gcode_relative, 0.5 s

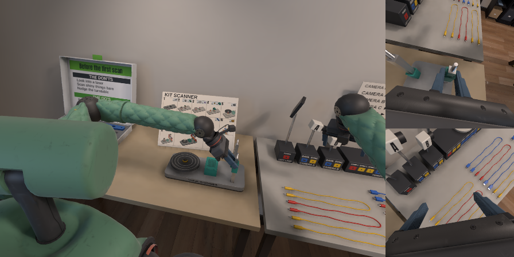R 653 -711 255, 32 -35 -88, -53 -84 14, 110. L 599 -325 131, 1 -71 -71, -100 -1 0, 23. Base. Camera -105 -267 679, 85 16 -50, 21 -98 6

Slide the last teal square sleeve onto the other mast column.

T2 G91 G1 X-0.5 Y1.1 Z-50.3 A0.0 B0.0 C0.0 S17.1
